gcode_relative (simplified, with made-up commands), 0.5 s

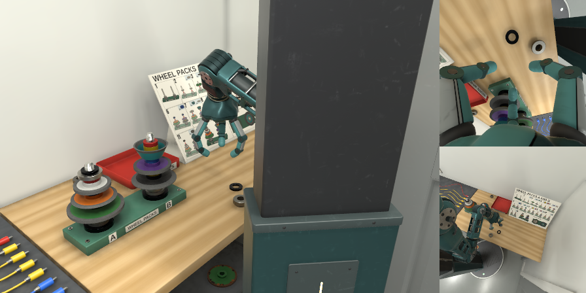R 257 134 128, -1 0 -100, -99 16 1, 63, tips 0 -40 146, 35 20 147, -34 20 147. Base. Camera -628 197 541, 91 -6 -41, -7 -100 -1

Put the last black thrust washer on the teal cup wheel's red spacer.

G91 G1 X15.1 Y-38.0 Z-72.2 A0.4 B0.3 C-16.2 S63.4
